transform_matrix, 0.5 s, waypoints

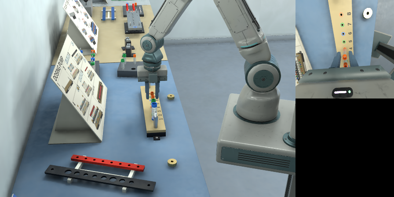R 460 -31 86, 1 -1 -100, -93 -36 0, 25. Base. Camera 64 1327 844, 26 -84 -48, -96 -29 -1
matrix: 0.356 -0.935 0.010 0.460 -0.935 -0.356 -0.011 -0.031 0.014 -0.005 -1.000 0.086; gripper: 0.025
base: 0.000 0.000 0.000

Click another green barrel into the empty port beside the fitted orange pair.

matrix: 0.356 -0.935 0.010 0.465 -0.935 -0.356 -0.011 -0.038 0.014 -0.005 -1.000 0.155
